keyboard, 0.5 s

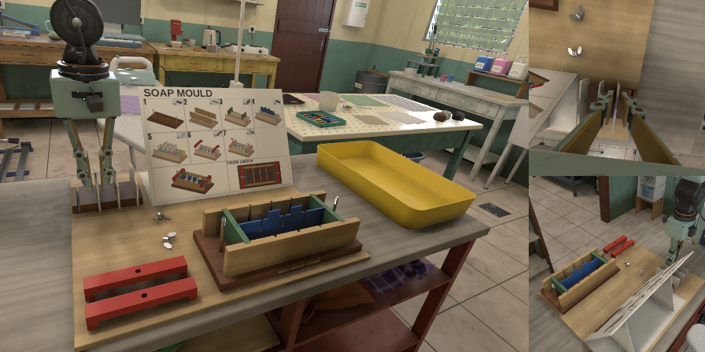R -341 398 675, 0 100 0, -88 0 -47, 18. Camera 484, 6 45 89, 99 -13 0

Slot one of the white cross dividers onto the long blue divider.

> x18
